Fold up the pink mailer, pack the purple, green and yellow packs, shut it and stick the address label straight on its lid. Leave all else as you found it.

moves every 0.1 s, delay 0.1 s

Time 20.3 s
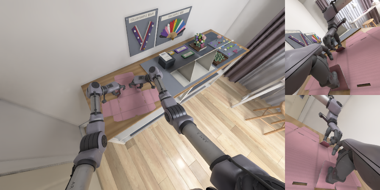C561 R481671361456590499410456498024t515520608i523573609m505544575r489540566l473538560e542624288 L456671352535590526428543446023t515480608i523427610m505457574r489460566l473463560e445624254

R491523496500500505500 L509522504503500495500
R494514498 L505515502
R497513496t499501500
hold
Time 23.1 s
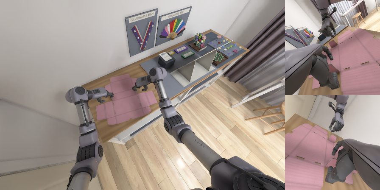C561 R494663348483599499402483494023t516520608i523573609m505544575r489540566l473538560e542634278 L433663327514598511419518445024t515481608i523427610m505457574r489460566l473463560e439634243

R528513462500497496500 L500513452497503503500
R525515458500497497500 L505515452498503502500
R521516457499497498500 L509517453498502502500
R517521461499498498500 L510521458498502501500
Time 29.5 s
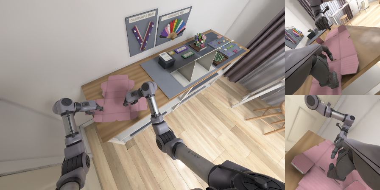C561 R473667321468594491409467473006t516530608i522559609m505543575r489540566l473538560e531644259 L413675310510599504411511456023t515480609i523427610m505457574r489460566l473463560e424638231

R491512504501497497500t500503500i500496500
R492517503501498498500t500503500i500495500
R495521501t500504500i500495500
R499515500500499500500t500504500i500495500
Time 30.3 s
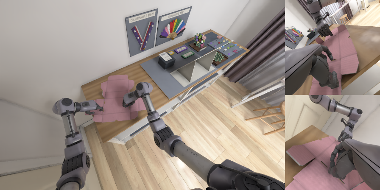C561 R469676322472596490410471469000t516538609i521550610m505543575r489540566l473538560e528640262 L413675310510599505411511456023t515480609i523427610m505457574r489460566l473463560e424638231

Rt500502499i500498499 L503498501501503499500t501498499i500502499
Rt500503498i500496498m500500497r500500497l500500498 L505496503501506497500t501493498i500507497m500500498r500500498l500500498
Rt500502498 L506496505501507496500t500498500i500503500m500499500r500501500l500499500
Ri500497498m500500497r500500497l500500497 L505496505501507497500i500501500r500500501l500500501
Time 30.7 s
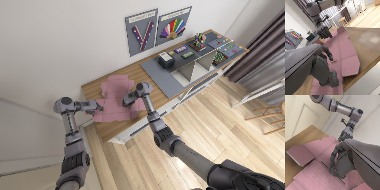C561 R469676322472596490410471469000t515540609i521550610m505543574r489540566l473538559e528640262 L415674310512599505409513460019t516477608i523430609m505457574r489460566l473463559e424637232

Rm500500497r500500497 L506496504501507497500t500493499i499507499m500500499r500500499l500500499
Rm500500497r500501498l500500498 L507496504501507497500t500500501i500502501m500500501r500499500l500501500
Rr500501498l500501498 L509497505501507496500t500498500i500504501
L512497505501507496500t500499501i500503502m500500501r500500501l500500501
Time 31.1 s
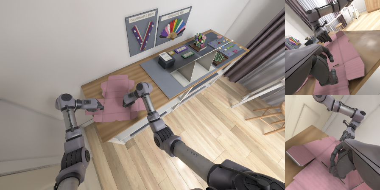C561 R469676322472596490410471469000t515540608i521550609m505543570r489540561l473538556e528640262 L417673312517598505406518471011t516472608i523436608m505456573r489460565l473462558e424634237

Rm500500499 L516499506501506497500i500504500
L520501507501504497500t500497500i500505500
Rt501502499i500498499 L524502507501504497500t500496500
L527502507501504497500i500504500
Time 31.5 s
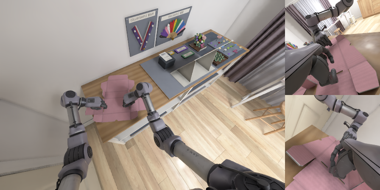C561 R469676322472596490410471469000t515540608i521550609m505543568r488541561l473539555e528640262 L426672316523597505405524480008t516471609i522440610m505456575r489460566l473463559e427632241

L528502508500503496500t500497500i500504500
Rt500502499 L528502508500503496500t500497500i500504500
L528502508501503497500t500496500i500505500
R501502500500501500500 L526503507501503497500t500496500i500505500
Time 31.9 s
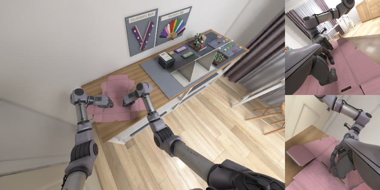C561 R469676322472596490410471469000t515540608i521550609m505543568r488541561l473539555e528640262 L438673319529596504405529485002t516467609i522444610m505456575r489460566l473463559e433631244

R501505500 L516508504t500496500i500505500
R501508500 L506512502t500496500
R500509500t501501499i500499499 L500515500t500496500
R501509500 L500514500t500496500
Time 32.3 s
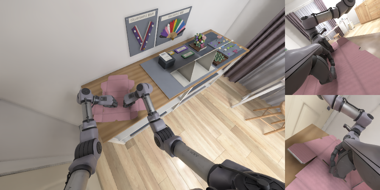C561 R470679322472596490409471470000t515540608i521550609m505543568r488541561l473539555e528641262 L444677321531595504406531487000t516462609i521450610m505456575r489460566l473463559e438631246

R505506502 L504509500500499500500t500495499
R510505503500500499500 L511505499500497500500t500498498i500503498m500500498r500500499l500500499
R517505505500499499500t499500500 L520505499500496499500t500498498m500500497r500500497l500500498
R523504507500499499500 L526504499500495499500m500500497l500500497
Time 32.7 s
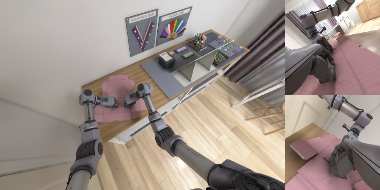C561 R472680324473596491409471469000t516542607i521551610m505543568r488541561l473539555e530641262 L446679321530595506406530485000t515460608i521450610m505456573r489460565l473462559e439632245

R527504508500499499500t500499500 L528504498499495499500m500500497r500500497
R528504508500499499500 L529504497499494499500m500500497r500499498l500499498
R527504509500499499500t500498500 L530504498500494499500r500499498
R525504508 L529504498500494498500m500500498l500499499
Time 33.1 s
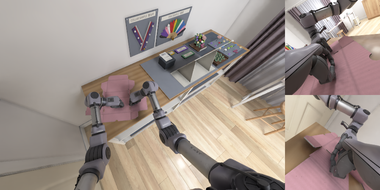C561 R482680328475596492409473468000t515542607i521551610m505543568r488541561l473539555e536642265 L457679321529595508407530477000t515460608i521450609m505456570r489459562l473462556e447637241

R522504507500499499500 L525504499500495498500r500500499
R518504505i500498499 L520504498499496499500l500500499
R511504502 L512504498
R506504500 L505505497
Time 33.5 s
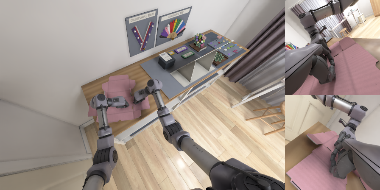C561 R489680331476597492409475466000t515541606i521551609m505543568r488541561l473539555e541641269 L466679322529595510409530471000t515460608i521450609m505456568r489459561l473461555e456641238

L502507497
R503502499 L502510496
R503493498 L502514495t501499500
R503484498 L502516495
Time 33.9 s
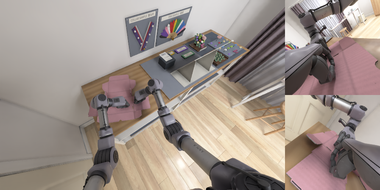C561 R490680331476597492409475466000t515540607i521551609m505543568r488541561l473539555e542641269 L466680322528595510409530471000t515459607i521450609m505456568r489459561l473462555e457641238

R508485499500501499500t500499500i500501499m500500501r500500501l500500501 L503516495
R514491499500503498500t500498501i500504501m500500504r500499504l500499503 L503516495
R517495498500504497500t500494501i501509501m500500506r500499505l500499504 Lt500501500
R516495499500504497500t500497501i500505501r500499504l500499504 L503516495499500497500i500503498
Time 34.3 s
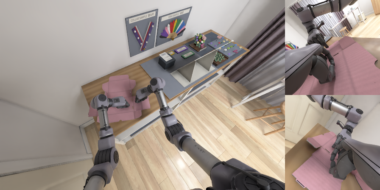C561 R494674331477597493408476469000t515538607i521553609m505543571r489540563l473538557e544642268 L465680322527596510409529470000t515458607i521449610m505456568r489459561l473462555e457641238

R516495499500504497500t501496500i501506500l500500502 Li500502499
R516496499501503498500i500502500 Lt500502501
R516495499501503498500t500496500i500505500 Lt500502501
R517495499500503497500t500498501i500501500
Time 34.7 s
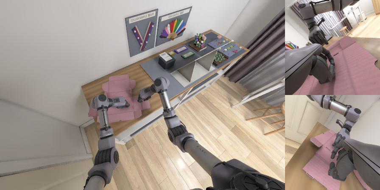C561 R499672331480598495406480473002t515534608i522559610m505543574r489540566l473538559e548644267 L465680322527596510409529470000t515458606i521449609m505456568r489459561l473462555e457641238

R517496499500504497500t500496501i500503500
R516497498500504497500t500499500i500501500 Li500502499
R515498495501504497500t500496500i500504500
R514499492501504497500t500499500i500501500
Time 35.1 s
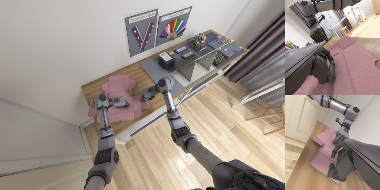C561 R506670331484599496404484479007t515531609i522562610m505543574r489540566l473538559e553646266 L465680322527596510409529470000t515458606i521449609m505456568r489459561l473462555e457641238

R513502485500504497500t500496500i500503500 Lt500503501
R512506479500504498500t500499500i500501500
R508515476500504498500t500496500i500504500
R505520476500504498500t500493500i500507500 Li500502500
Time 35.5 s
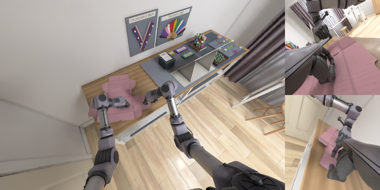C561 R511671326488599498402488484011t515528608i523565610m505543574r489540566l473538559e558650259 L465680322527596510409529470000t515458606i521448609m505456568r489459561l473462555e457641238

R502514484t500492501i501508500
R502506493t500495500
Ri500502500 Lt500503501
R501500499
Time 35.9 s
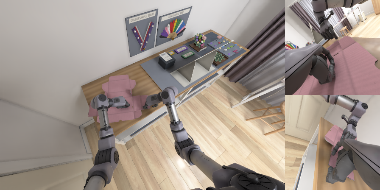C561 R513676320489599499401489488023t515520609i523573610m505543574r489540566l473538559e558653251 L465680322527596510409529470000t515458606i521448609m505456568r489459561l473462555e457641238

hold
hold
R501501498 Li500501499
R502501498
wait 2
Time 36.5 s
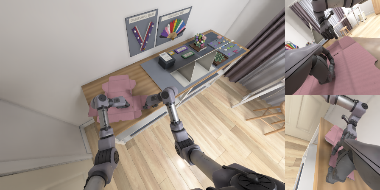C561 R513676320489599499401489488023t515520608i523573610m505543574r489540566l473538559e558653251 L465680322527596510409529470000t515458605i521448609m505456568r489459561l473462555e457641238

Li500502500
hold
L503512495
L503506495
L502500495
L501495496
R500500499 L490490498t502493497i499508495
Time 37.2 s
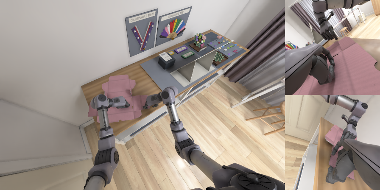C561 R513676320489599499401489488023t515520608i523573610m505543574r489540566l473538559e558653251 L466679321527596510409529470000t514459606i521449609m505456568r489459561l473462555e457641237

L472487501500500500500t503484491i499515488m500500499r500500499
R491501502500501499500 L458491501499502505500t504482489i499516486m500500497r500499497l500499498
R477502504500502498500 L455497499497503510500t503488493i499511491
R468503506500502498500 L459503499496503513500t503494497i500507495m500500497r500499497l500499498
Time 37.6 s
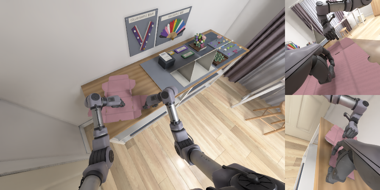C561 R512676320490599499401490489023t515520608i523573610m505543574r489540566l473538559e556653251 L455675321526596509408527471000t514458606i521451608m505456567r488459560l473461554e449640239

R465503507500502498500 L462509499496504514500t502499499i500502498m500500497r500499498l500499498
R474504506500502498500 L473512499497503511500t501504501i500498501r500499498l500499498
R488506503 L488511499498501506500m500499499
R499509500 L499510499m500500502r500501501l500501501
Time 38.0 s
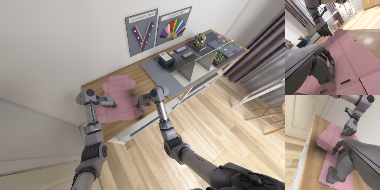C561 R499678322493600499401493492023t515520608i523573610m505543574r489540566l473538559e541650252 L439678320509600502404509474000t514459606i521450608m505456563r488457556l472460551e443635243

R501510499 L502509500t501497499i500503498m500500504r500501503l500501503
R503508501501499500500 L503506501t502488494i499511492l500501503
R507506504500498500500 L508505500500498500500t504481489i499517486m500500501r500500501l500500501
R514505508500497500500 L515504498500497500500t504481490i499517487m500499498r500500499l500500499
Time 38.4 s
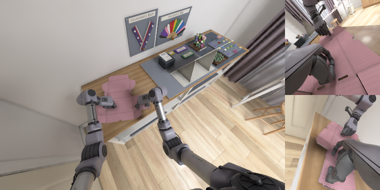C561 R499680323493600500401493491022t517521607i523573610m505543574r489540566l473538559e541650252 L439681320507600502404507475000t515460605i521451607m505456566r488458558l472461553e444635244

R521504512500495500500t497497503 L523504498500496499500r500499498l500499498
R525504514500494500500t497495503 L528504497500495499500t505481490m500499497
R527504516500493501500t497494503 L529504497500495500500i499516487l500499498
R525504515500493501500t498493504 L526503497500495500500t505496500i500503499m500500499l500500499
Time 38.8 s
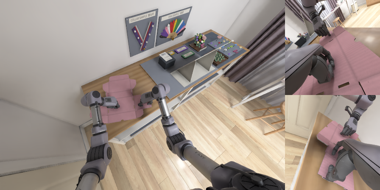C561 R505680328494600499401494485019t516524607i523573610m505543574r489540566l473538559e548649258 L446681320507600502405507469000t512453603i521456605m505455564r488457557l472460552e450638241

R521504512499494500500t498492504 L522501499500496500500t503504505i500495505m500501502r500501502l500501501
R515505508499496500500t498491504 L516501498500497500500t504504504m500501505r500502503l500502503
Rt498491503 L509503498t504504503i500496503m500501506r500502504l500502504
L502506498500500499500t504505503i500495503m500501506r500501505l500501505
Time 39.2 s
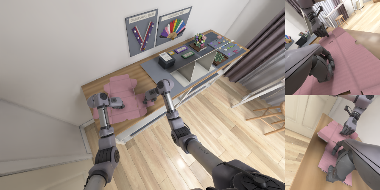C561 R513680333494600499403494477020t516523608i523573610m505543574r489540566l473538559e554646266 L455681320506600503407507464000t511453604i521456606m505456564r488458558l472460552e459640238

Rt499492503 L497509498500501498500m500500505r500501505
R502500497 L496510497500501498500t504501503i500498502l500500503
R503491497 Lt505493498i499506497m500499500r500499500l500500501
R502483490500502502500 Lt506491497i499509495m500500497r500500497l500500498
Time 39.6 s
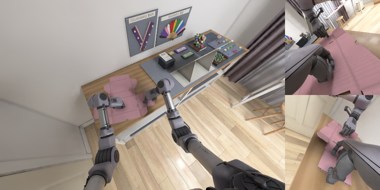C561 R513680334494600499403494477024t514519608i523573610m505543574r489540566l473538559e554646266 L456681320508600504407509464000t512453604i521454605m505456572r489460564l473462557e458640238

R499480477500506504500t501503499 Lt505498500i500504499r500500497
R497489468499507504500t501506498 L498509497t503507505i500495505r500500499
R497505467499507502500 Lm500500502r500500502l500500501
R498511477499505501500 Lm500500503r500500503l500500503
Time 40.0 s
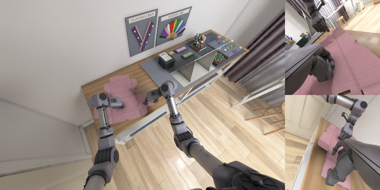C561 R513673326490600499402490483026t515516610i523573610m505543574r489540566l473538559e558650258 L455681320509600504407509464000t512451603i521456604m505456569r489460561l473462556e457640239

R499507488499503500500t501501499 Lt504500502i500501501m500500502r500500502l500500502
Lt505496500i500504499m500500499r500500499l500500499
Lt505497500m500500497r500500497
Lt505499501i500502500l500500498
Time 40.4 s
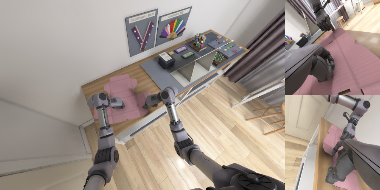C561 R513676320490599499401490488023t516520609i523573610m505543574r489540566l473538559e558653251 L455681320508600504407509464000t512452604i521455605m505456571r489460564l473462558e457640239

Lt504503503i500499503m500500499r500500499
Lm500500501r500500501
R500501500 Lt504502503i500500502
Li500499502
Lt504503503i500498503l500500501
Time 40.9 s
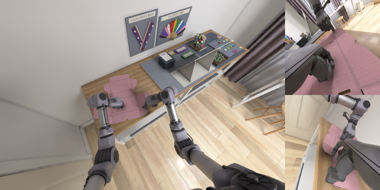C561 R513676320490599499401490488023t516519608i523573610m505543574r489540566l473538559e558653251 L455681320508600504407509464000t512452604i521455605m505456570r489460562l473462556e457640239

Lt504502503
Lt504501503i500500502
hold
Lt504502503i500499502 B500501499
R502500500500499500500 L500509497t504503503i500498503 B500504497
R503500501 L502509498m500500501 B500507495
R503501503500499500500 L503509498499499500500t504502503i500499502 B500510494
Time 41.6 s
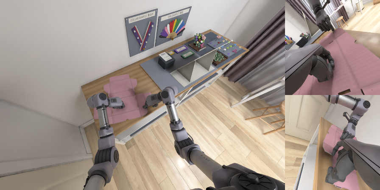C561 R513676320490599499401490488023t516519608i523573610m505543574r489540566l473538559e558653252 L455681320508600504407509464000t512451604i521455605m505456570r489460562l473462557e457640239

R504501503500498500500 L504509498499498500500t504501503i500500502 B500512493
R505500504500498500500 L504509498500498500500m500500499 B500513492
R506500504500498500500 L504509498500498500500 B500514491
R505500504500498500500 L504510498499498500500t504504503i500498503 B500514490
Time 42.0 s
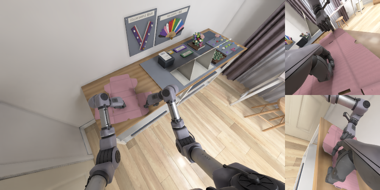C561 R515676322490599498402490485023t516519608i523573610m505543574r489540566l473538559e560652254 L457681320509600504408510462000t512451604i521455605m505456570r489460562l473462557e460640238

R505500504500498500500 L504510498499498500500t503505504i500497504m500500501r500500501l500500501 B500514491
R505501503 L504510498t504504503i500498503m500500502r500500502 B500513492
R504501503500499500500 L503509498499499501500t504502503i500499502r500500501 B500511493
R502500502500499500500 L502509498499498501500i500500502m500501500 B500509494
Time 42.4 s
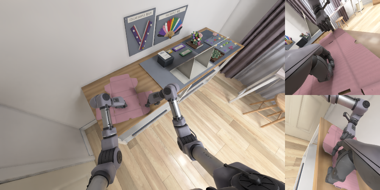C561 R517676324490599498402490483023t516519608i523573610m505543574r489540566l473538559e562651256 L459681321509600504409510460000t512452604i521455605m505456571r489460563l473462557e461641238

R502500501500499500500 Lt504500502i500501501m500500499r500500499l500500499 B500506496
L500510497m500500498r500500498
R501500500 Lt504502503i500499502
hold
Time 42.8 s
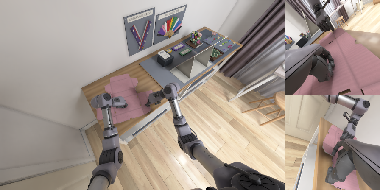C561 R518676325490599498402490482023t516519608i523573610m505543574r489540566l473538559e563650258 L460681321508600504410509458000t512451604i521455605m505456570r489460562l473462557e462641238

hold
R499501498 L500501499500500499500t504501502i500500501
R494504494500502500500 L500503498501502496500
R488507490500504500500 L499506497503504492500t503506504i500496504m500500501r500500501
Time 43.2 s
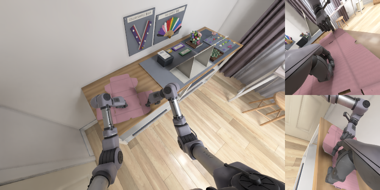C561 R517676324490599498402490482023t516519608i523573610m505543574r489540566l473538559e563650258 L460681321509599504410510459000t512452605i521455606m505456570r489460562l473462556e462641238

R485508489500504500500 L498508495504505491500t504506504m500500502r500500502l500500501
R485509488500504500500 L497510495503504491500m500500503r500500503l500500502
R487507491 L498511495501503494500i500496503m500500503
R488505493 L499512495500501497500r500500502l500500502
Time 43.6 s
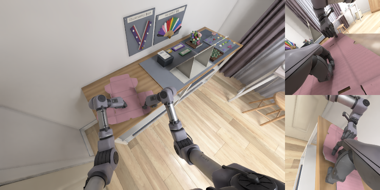C561 R511679320490599499401489488023t516519608i523573610m505543574r489540566l473538559e557653251 L460681321521597509409523465000t512451605i521453607m505457572r489460564l473462558e457642237

R487503495
R487501494 Lm500500501
R489497495t500502500i500501500 Lt503506503i500498502
R493494496
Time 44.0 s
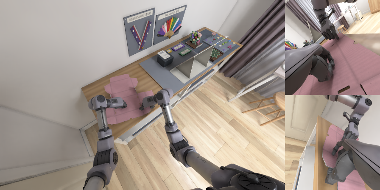C561 R506680318490599499401490488024t516519608i523572610m505543574r489540566l473538559e551653249 L460681321521597509409523465000t512451604i521453607m505457574r489460566l473462559e456642236

R493488496 Lt505496498i500508496m500500498r500500499l500500499
R489484494 Lt505494498i499509495m500500497r500500497l500500497
R485483493499500503500 Lt503505504i500499502m500500497
R485484494499500506500 Lt503508505i500496504r500500499l500500499
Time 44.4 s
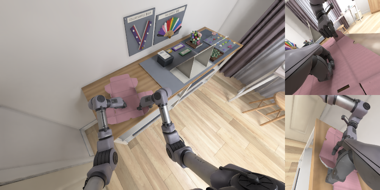C561 R501674317489599499401489488024t515519609i523573610m505543574r489540566l473538559e546652248 L460681321521597509409523465000t512449603i521455606m505456572r489460564l473462557e456642236

R483486493499500509500 L501511496t503508505m500500501r500500501l500500501
R481489492499500511500 Lm500500502r500500502l500500502
R481496492498500514500 Lm500500503r500500502
R481501492497500517500
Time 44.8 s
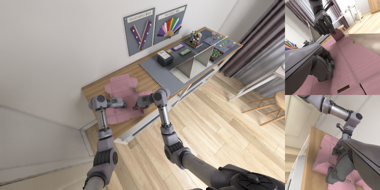C561 R494669314477597498403477488024t515519609i523573610m505543574r489540566l473538559e543652247 L460681321521597509409523465000t512450604i521454606m505457572r489460564l473462558e456642236

R483508492498500518500 Lr500500501l500500501
R485514493498500516500t500502499
R488521494499501510500
R491524495499501505500t500501500
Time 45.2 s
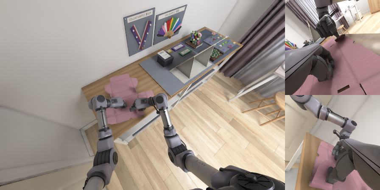C561 R486671311454589494412454489024t515520608i523573610m505543574r489540566l473538559e548654243 L460681321521597509409523465000t512450604i521454606m505457574r489460566l473462559e456642237

R495517496
hold
hold
R498507496499499502500
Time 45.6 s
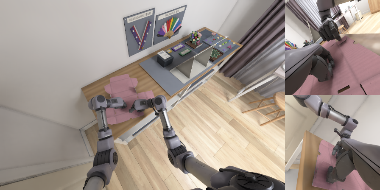C561 R484675311452588495413452490022t516521608i523573610m505543574r489540566l473538559e547654241 L460681321521597509409523465000t512451605i521454607m505457574r489460566l473462559e456642236

R503490498500499497500
R508473502500499493500t500501501i500498500 L500510496
R508471508501498494500t500501500 L500505496
R505482512500497496500t501507499i500493498m500500498r500500498l500500498 L500498496
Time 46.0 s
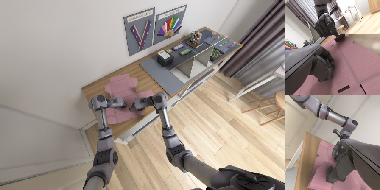C561 R486668312459591495410459489022t515521609i523572609m505543574r489540566l473538559e546654243 L460681321521597509409523465000t512451605i521453607m505457574r489460566l473462559e456642237

R502490513500496497500t501514496i499487495m500500497r500500497 L500491496
R501492514500496497500t502516495i499486494m500500497r500500497l500500497 L499486498i500497501
R500493514501496498500t502517493i499485493m500500497r500500497 L491486498499499501500t503505502i500496501
R499496513501496498500t499490503i500504504m500500503r500500503l500500502 L483490496498498504500t503503502i500497501
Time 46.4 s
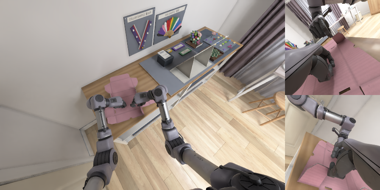C561 R487664318464593493408463484001t517535605i522559604m505543571r489540563l473538557e544650252 L460676320522597508409524465000t512453606i521453608m505457574r489460566l473462559e456642236

R498499511500496497500t498488505i500507507 L479493494498498505500t503506502i501495501
R497501511501496496500t498491505i500506506 L479493494498498505500t503504502i500497501
R495504510501497497500 L479494494498497505500t503507502i501494501
R494506510501497497500t500504500i500497500 L479494493498497505500t503504502i500497501
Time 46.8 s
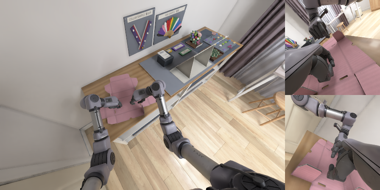C561 R486663323468595492408468478009t515528608i522562610m505543574r489540566l473538559e542647260 L451673317515599506409516461000t512454606i521452608m505457574r489460566l473462559e452642236

R493508508501497496500i500499500 L481496490498497503500t502508502i500493502
R492510508501497496500t501507498i500495498m500500498r500500499l500500499 L482497489499498502500t503505502i500497501
R492513507501497497500t500501500i500499500m500500499r500501500l500500501 L483498486499498502500t502506501i500495501
R493515506501497497500t500503500i500496500m500500501r500500501 L485499485499498501500t501502500i500498500
